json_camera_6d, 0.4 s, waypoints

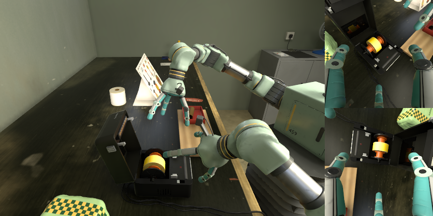R 17 34 758, -22 96 15, -92 -26 29, 142, tips 0 -82 146, 71 41 147, -71 41 147. L 85 150 616, -49 33 81, 41 -73 55, 142, tips 0 82 147, 71 -41 147, -71 -41 147. Base. Camera 1456, -1 -88 -48
{"right": {"position": [0.017, 0.034, 0.758], "rotation": [-0.320, 0.073, -0.945, -0.920, -0.261, 0.291], "gripper": 0.142, "thumb": [0.000, -0.082, 0.146], "index": [0.071, 0.041, 0.147], "middle": [-0.071, 0.041, 0.147]}, "left": {"position": [0.085, 0.150, 0.616], "rotation": [-0.771, -0.596, -0.225, 0.406, -0.733, 0.546], "gripper": 0.142, "thumb": [0.000, 0.082, 0.147], "index": [0.071, -0.041, 0.147], "middle": [-0.071, -0.041, 0.147]}, "base": [0.000, 0.000, 0.000]}

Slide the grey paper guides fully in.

{"right": {"position": [-0.059, -0.044, 0.745], "rotation": [-0.536, -0.429, -0.727, -0.737, -0.181, 0.651], "gripper": 0.142, "thumb": [0.000, -0.082, 0.147], "index": [0.071, 0.041, 0.147], "middle": [-0.071, 0.041, 0.147]}, "left": {"position": [0.017, 0.153, 0.670], "rotation": [-0.767, -0.600, -0.226, 0.409, -0.730, 0.548], "gripper": 0.142, "thumb": [0.000, 0.082, 0.147], "index": [0.071, -0.041, 0.147], "middle": [-0.071, -0.041, 0.147]}, "base": [0.000, 0.000, 0.000]}
